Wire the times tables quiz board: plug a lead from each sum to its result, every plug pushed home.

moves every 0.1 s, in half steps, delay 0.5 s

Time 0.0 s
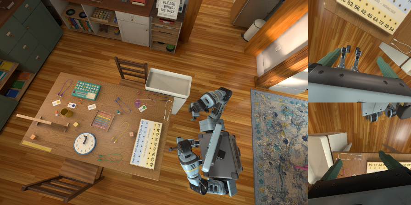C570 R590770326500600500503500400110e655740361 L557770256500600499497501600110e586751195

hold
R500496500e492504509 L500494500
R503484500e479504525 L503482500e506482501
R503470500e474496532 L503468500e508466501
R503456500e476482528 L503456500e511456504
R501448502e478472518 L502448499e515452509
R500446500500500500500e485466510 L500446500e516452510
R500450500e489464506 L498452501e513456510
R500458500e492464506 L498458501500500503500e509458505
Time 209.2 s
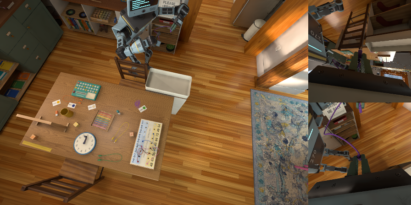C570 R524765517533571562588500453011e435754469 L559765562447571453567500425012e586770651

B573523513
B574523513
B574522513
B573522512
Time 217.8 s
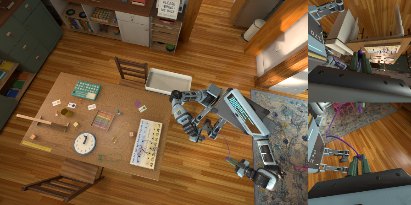C570 R602765269563571467454500411011e556754357 L648765234453571553426500433012e742770212

B529497470
B525498474
B521498478
B516499483
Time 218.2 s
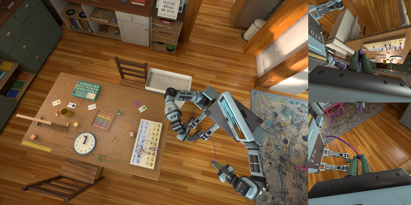C570 R582765269558571460443500418011e545754364 L622765229460571558418501442012e708770193

B512499488
B508500492
hold
hold
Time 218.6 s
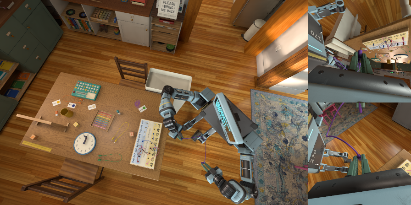C570 R564765272554571454435500424011e538754369 L601765227466571562413500451012e685770183

hold
hold
hold
hold
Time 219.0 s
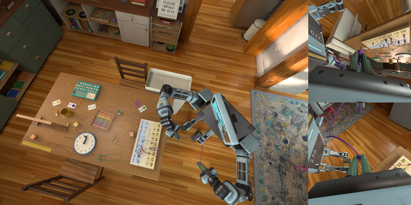C570 R559765272552571452433500426011e535754371 L594765227468571563411500454012e674770179

hold
hold
hold
B503500497
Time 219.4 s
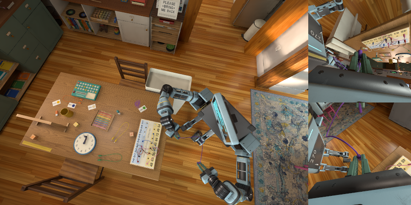C570 R559765273552571452433500426011e535754371 L594765227468571563411500454012e674770179

B515500486
B531499472
B544498460
B550498455
B547499458
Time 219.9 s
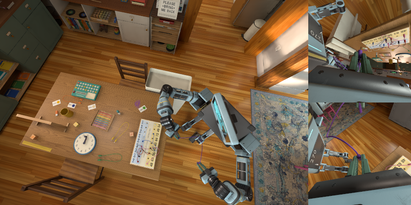C570 R559765273552571452433500426011e535754371 L594765227468571563411500454012e674770179

B535499468
B517499483
hold
hold
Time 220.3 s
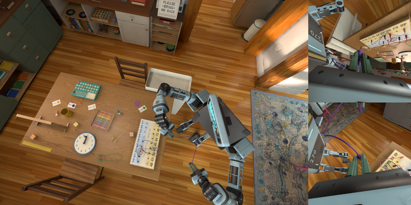C570 R544765275548571448426500433011e530754374 L574765226473571566407500462012e655770173

hold
hold
hold
hold
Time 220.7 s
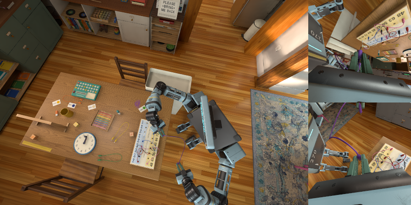C570 R529766277544571444421501439011e523754378 L556766227479571568405501470012e627770166

hold
hold
hold
hold
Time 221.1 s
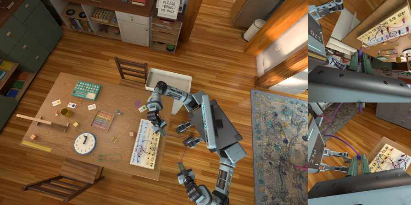C570 R530765278544571444421500438011e524754379 L557765227479571567405500469012e628770167

hold
hold
R481504508 L480504514
R460510518 L457508533
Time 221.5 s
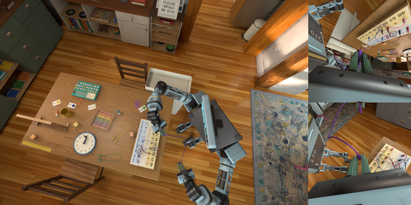C570 R531765278544571444421500438011e523754379 L558765227479571567405500470012e628770167

R439520527500508500500 L432516553
R427530531500516500500 L417522563500498500500
R420542532500528500500 L413530567500496500500
R421552529500536500500 L410540567501494502500
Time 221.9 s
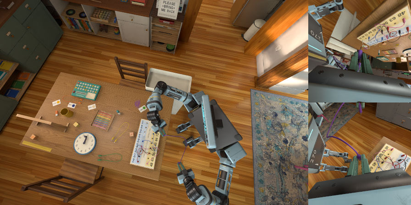C570 R531765278544571444421500438011e523754379 L557765227479571567405500470012e628770167

R425566528500542500500 L411550565501494502500
R429578527500542500500e518526547 L416560562498494501500
R437586524500542500500e519524544 L423572558498494501500
R446590519501542502500e520522540 L430582553
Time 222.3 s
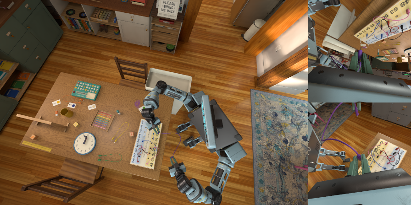C570 R517770283539571441417500445011e524757382 L542769239479571567405501469012e616770173

R456596516501542502500 L438592544501496502500e469538541
R463596512500542500500 L447602536500494500500e474538537
R472596510500536500500 L457608530500494500500
R481594508500528500500 L468614524500496500500
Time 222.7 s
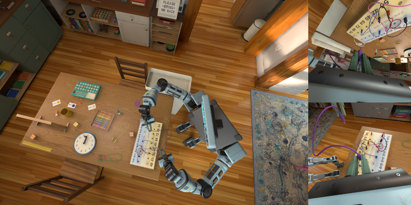C570 R501785289520570432404501472011e527763391 L524780252476571566406500466012e602773184

R488590505500516500500 L479610515
R491584502 L486604509
R496570501 L493584504500498500500
R498550501 L497562503e507526505
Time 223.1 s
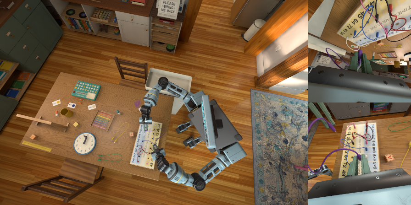C570 R492803292501571429400500499011e530768398 L512798261474571566407500463012e594780194

R500526500 L500532500
hold
R500500500
L500500500
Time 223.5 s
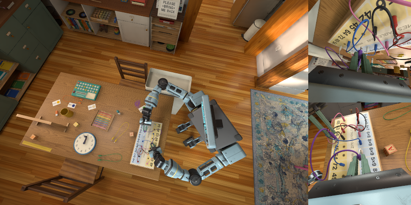C570 R489824293492571430401501512011e530774399 L507823265473571565408501462012e592792199

hold
hold
hold
R501498502
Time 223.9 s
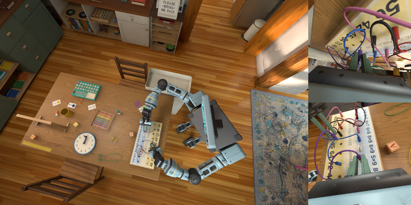C570 R489829293492571430401500512011e530776399 L507829265473571565408500461012e593796200

hold
hold
hold
R500512500501500502500 L498504507498500501500
